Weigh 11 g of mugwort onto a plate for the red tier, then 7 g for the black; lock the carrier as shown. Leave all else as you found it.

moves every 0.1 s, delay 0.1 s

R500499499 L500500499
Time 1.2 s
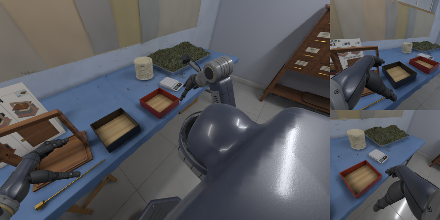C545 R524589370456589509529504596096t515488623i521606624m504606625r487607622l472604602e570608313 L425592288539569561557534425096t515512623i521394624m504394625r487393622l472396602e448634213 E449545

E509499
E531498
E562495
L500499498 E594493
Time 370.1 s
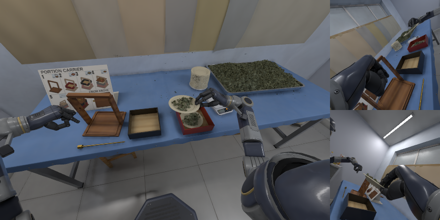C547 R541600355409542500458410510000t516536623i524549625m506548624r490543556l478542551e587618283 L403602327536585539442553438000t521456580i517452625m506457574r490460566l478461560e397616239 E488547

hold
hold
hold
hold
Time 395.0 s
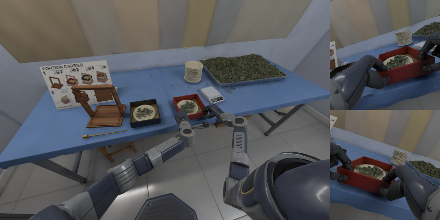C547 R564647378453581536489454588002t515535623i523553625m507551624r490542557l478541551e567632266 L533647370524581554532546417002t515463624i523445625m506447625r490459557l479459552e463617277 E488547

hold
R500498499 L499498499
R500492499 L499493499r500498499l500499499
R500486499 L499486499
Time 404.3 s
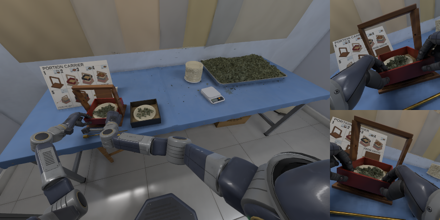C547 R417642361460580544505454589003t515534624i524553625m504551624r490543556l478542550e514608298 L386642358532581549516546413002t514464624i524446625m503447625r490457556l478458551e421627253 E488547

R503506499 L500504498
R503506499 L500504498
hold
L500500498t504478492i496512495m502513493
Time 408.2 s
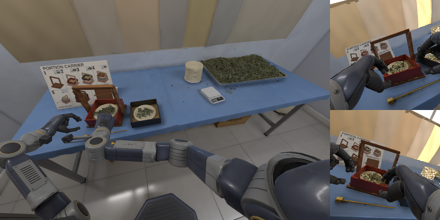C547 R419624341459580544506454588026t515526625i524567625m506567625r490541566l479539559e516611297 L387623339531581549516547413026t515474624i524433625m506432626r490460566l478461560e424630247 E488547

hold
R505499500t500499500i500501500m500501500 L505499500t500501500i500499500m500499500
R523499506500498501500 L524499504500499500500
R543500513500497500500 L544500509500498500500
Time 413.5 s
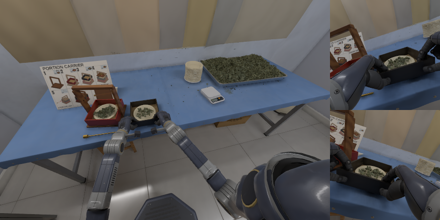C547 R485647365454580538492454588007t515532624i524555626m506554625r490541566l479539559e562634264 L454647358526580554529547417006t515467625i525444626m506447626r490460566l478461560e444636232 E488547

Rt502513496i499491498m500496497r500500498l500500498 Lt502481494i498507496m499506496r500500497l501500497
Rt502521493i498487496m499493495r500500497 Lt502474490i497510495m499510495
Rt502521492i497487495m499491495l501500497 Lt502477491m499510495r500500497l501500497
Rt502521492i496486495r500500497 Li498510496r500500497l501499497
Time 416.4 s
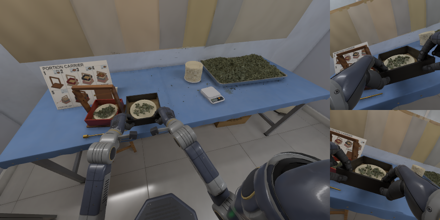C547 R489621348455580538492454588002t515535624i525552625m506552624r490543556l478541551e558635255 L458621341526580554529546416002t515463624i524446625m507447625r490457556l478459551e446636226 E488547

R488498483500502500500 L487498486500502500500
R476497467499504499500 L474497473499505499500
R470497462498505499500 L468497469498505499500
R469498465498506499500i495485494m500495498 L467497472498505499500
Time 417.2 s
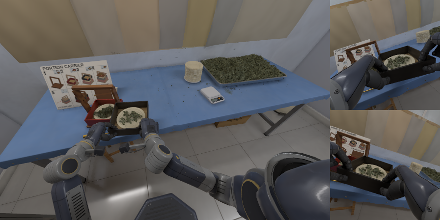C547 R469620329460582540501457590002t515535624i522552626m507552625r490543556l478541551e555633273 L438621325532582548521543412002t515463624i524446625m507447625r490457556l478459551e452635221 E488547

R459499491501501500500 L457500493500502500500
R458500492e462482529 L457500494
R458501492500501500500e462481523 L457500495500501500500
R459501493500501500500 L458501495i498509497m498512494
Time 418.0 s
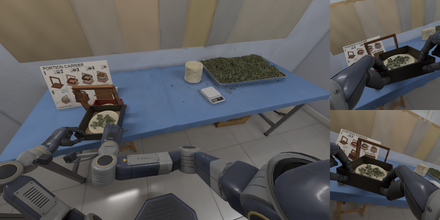C547 R432621322462583542505457590002t514535624i521552626m507552625r490543556l478541551e523618293 L401622320534582546517543411002t515463624i524446625m505447625r490457556l478459551e439635239 E488547

R473505504500500500500 L472504505
R485509513 L484506513500500501500
R495510516 L494507516
R501509515 L499507515
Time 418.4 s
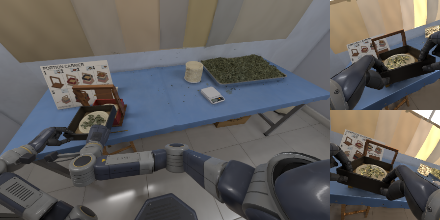C547 R420624324463583542506457590002t514535624i521552626m507552625r490543556l478541551e513612293 L388624322535582545516542411002t515463624i524446625m505447625r490457556l478459551e430632245 E488547

R503506509 L501504508
hold
R502500500501500500500
hold
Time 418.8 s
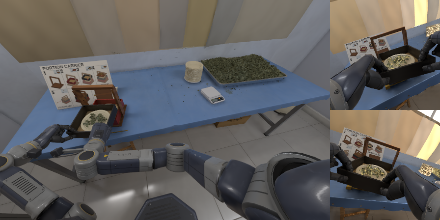C547 R419626328462583542506457590002t514535624i521552626m507552625r490543556l478541551e513612293 L387627326535582545516542411002t515463624i524446625m505447625r490457556l478459551e429632245 E488547

hold
L501499500
hold
hold
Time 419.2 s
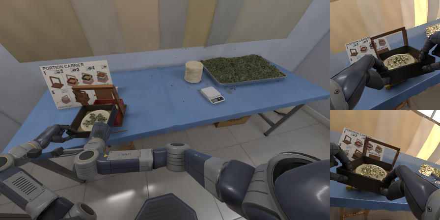C547 R419626328462583542506457590002t514535624i521552626m507552625r490543556l478541551e513612293 L387627326535582545516542411002t515463624i524446625m505447625r490457556l478459551e429632245 E488547

hold
hold
hold
hold
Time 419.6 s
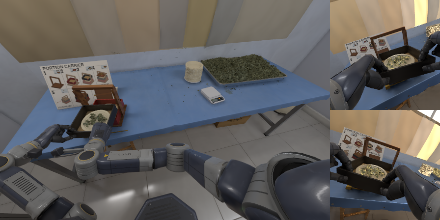C547 R419626328463583542506457590002t514535624i521552626m507552625r490543556l478541551e513612293 L387627326535582545516542411002t515463624i524446625m505447625r490457556l478459551e429632245 E488547

R502499501500500501500 L500498501500499500500
R502499504500499501500e503498505 L500497503500499501500
R502499506500499501500 L501497505499499501500
R502499507 L501497506
R502499508500500501500 L500498507
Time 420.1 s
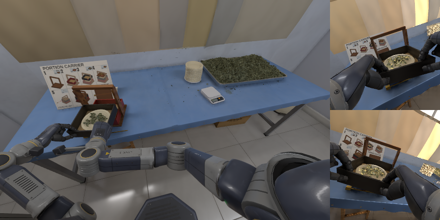C547 R419626330461583541505458591002t514535624i521552626m507552625r490543556l478541551e514612294 L387627328534583545516542410002t515463624i524446625m505447625r490457556l478459551e429632246 E488547

R501499509 L500498508
R501499509 L500498509
R501498510 L500498510
R501498513t501521492m499496498 L500498513
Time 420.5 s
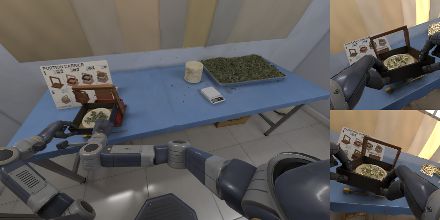C547 R419627334461583540506459591002t514535624i521552626m507552625r490543556l478541551e515611295 L387627332534583544516541410002t515464624i524446625m505447625r490457556l478459551e428631248 E488547

R501499517 L500498516t502480492i497509496m500512493
R501499521 L500498521
R501498524 L500498524
R501498526 L500498525
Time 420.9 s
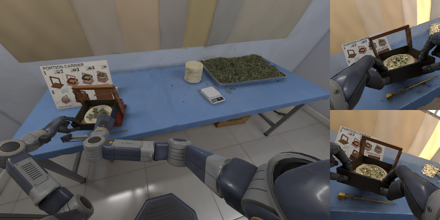C547 R418627342461583540506459591002t514535624i521552626m506552625r490543556l478541551e515610297 L386626340534583544516541410002t515464624i523446625m506447625r490457556l478459551e425629251 E488547

R501499526 L500498526
R501498526 L499498526501499501500
R501498525 L500498524
R501498520 L500498519
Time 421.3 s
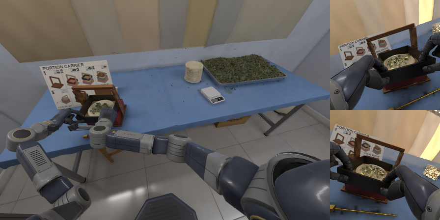C547 R418627353461583540506459591002t514535624i521552626m506552625r490543556l478541551e514607300 L386626352533583544516541410002t515464624i523446625m506447625r490457556l478459551e422626257 E488547

R501498515e499492507 L500498513
R502498507 L500498506
L501498501
R502498499
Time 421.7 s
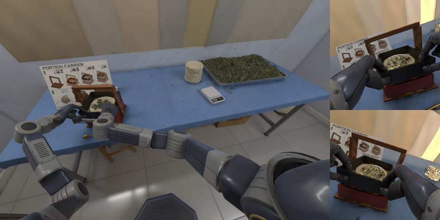C547 R417626360461583540506459591002t514535624i521552626m506552625r490543556l478541551e514604302 L386626358533583545517541410002t515464624i523446625m506447625r490457556l478459551e420624260 E488547

hold
hold
R502500500 L500501499
R502502500500499499500 L500503499500499499500
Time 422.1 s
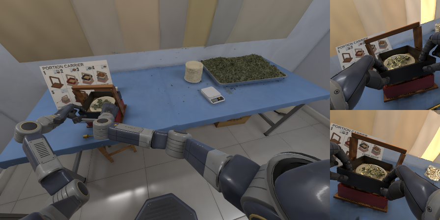C547 R417626360461583540506459591002t514535624i521552626m506552625r490543556l478541551e514604302 L386626358533583545517542411002t515464624i523446625m506447625r490457556l478459551e421624261 E488547

R502504500 L501504499
R502504500 L501505499
R502505499 L501505499
R502505499 L501504499
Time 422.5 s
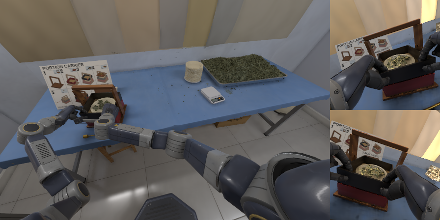C547 R417629360461584539504460591002t514535624i521552626m506552625r490543556l478541551e514604302 L386629358533583545518541411002t515464624i523446625m506447625r490457556l478459551e421624260 E488547

L501502498
R502501499 L501500499500500500500
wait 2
R502500499500500500500t501515495i499488495m499497498 L501499499500500500500t501485495i499506498m499509495
Rt500505499i500496499m500499500 Lt500495498i500502499m500503498
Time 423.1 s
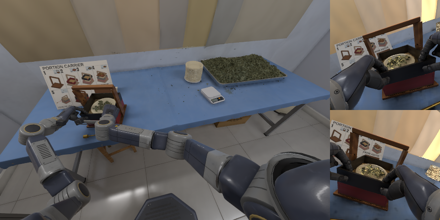C547 R417630360461583539505459591002t514535624i521552626m506552625r490543556l478541551e514605301 L385630358534583545518541411002t515464624i523446625m506447625r490457556l478459551e421625260 E488547

Rt500499500i500501500m500501500 Lt500501500i500499500m500499500
Rt500498500i499502500m500502500 Lt500502500i500498500m500498500
Rt500497500i499503500m500503500 Lt500503500i500497500m500497500
Rt500496500i499504500m500504500 Lt500504500i500496500m500496500
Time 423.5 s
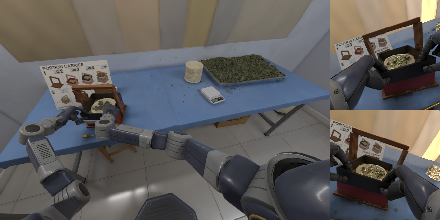C547 R418630361461584539505460591006t514533624i522554626m506553625r490543556l478541551e514605302 L385630358534583545518541410006t515465624i523444625m507445625r490457556l478459551e421624260 E488547

Rt500491500i500512499m500513500r500499502l500499504 Lt500510500i500490500m500487500r500502504l500501502
Rt500494500i501511499r500498506l500499503 Lt500506500m500489500r500501504l500502505
Rt501498500i502508499r500499504l501498505 Li501493500r500502507l500501504
Ri502503500l501500503 L501499499
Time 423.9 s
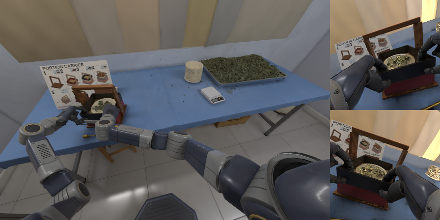C547 R418630361461584539505459591024t514526624i521564625m506564625r490541559l478541553e514605301 L385630358534583545518541410023t515473624i523436625m507434625r490459559l478460553e421624260 E488547

Rr500500502l500500503 Lr500500504l501500502
Rl500500503 Lr500500502
Rr500500502l500500502 Lr500500502l500500502
Rr500500502 Ll500500502
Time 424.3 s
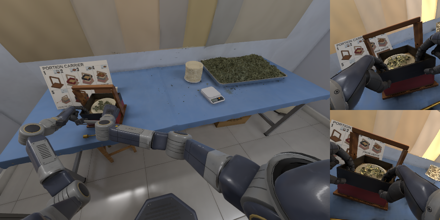C547 R418630361461583539504459591026t515526624i523567625m506567625r490541563l478540558e514605301 L385630358534583545518541410026t515473624i524433625m507432625r490459564l479460557e421625260 E488547

Rr500500502l501500501 Lr500500501
Rr500500502 Lr500500501
Ll500500501
Rr500499501l500499501 L502499499
R502498499
Ll501501500
L502498499
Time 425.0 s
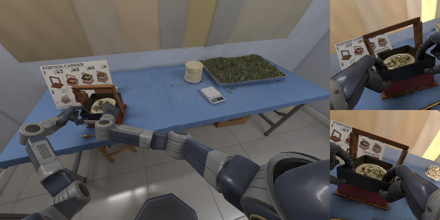C547 R418630360461583539504459591026t515527624i523567625m506567625r490540566l478539560e514605302 L386630358534583545518541410026t515473624i524433625m507432625r490460566l478460559e421625260 E488547

hold
hold
R501490499 L501490500
R501480499 L501480499
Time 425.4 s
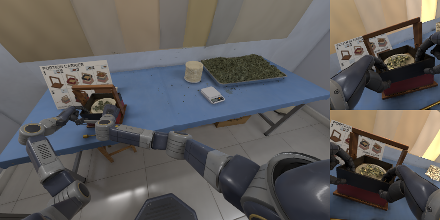C547 R418630360461583539504459591026t515527624i523567625m506567625r490540566l478539560e514605302 L386630358534583545518541410026t515473624i524433625m507432625r490460566l479461559e421625260 E488547

R502476496 L501476495
R502477490 L502477490
R502476479 L502475480
R502474468 L502474468
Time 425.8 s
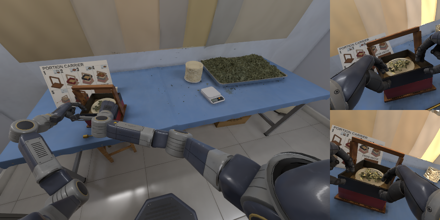C547 R418621359461583539504459591026t515527624i523567625m506567625r490540566l478539560e514603303 L386621356533583545518541410026t515473624i524433625m507432625r490460566l479461559e420624261 E488547

R502474460 L502474459
R503476458e494498497 L503475458
R502485473 L503485474
R501495491 L502496492
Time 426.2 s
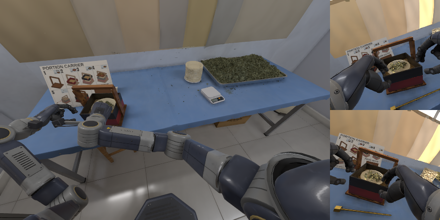C547 R419610343461583539505459591026t515527624i523567625m506567625r490540566l478539560e513604301 L387610340533583545518541411026t515473624i524433625m507432625r490460566l479461559e420626256 E488547

R501500500
L501499500
hold
Lt500504501i500494501m499504498
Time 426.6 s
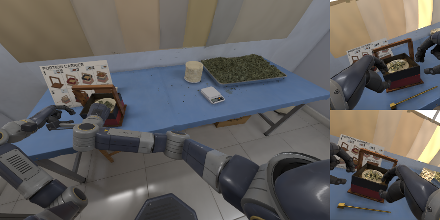C547 R419609341461584539504459591026t515527624i523567625m506567625r490540566l478539560e512603301 L387609338534583545518541410026t515473624i524433625m507432625r490460566l479461559e420626256 E488547

Lt500516503i498482503m498516486
Lt500526502i495471501m499523469
Lt500529499i495471498m501518457
Lt500524496i494480495m501508466
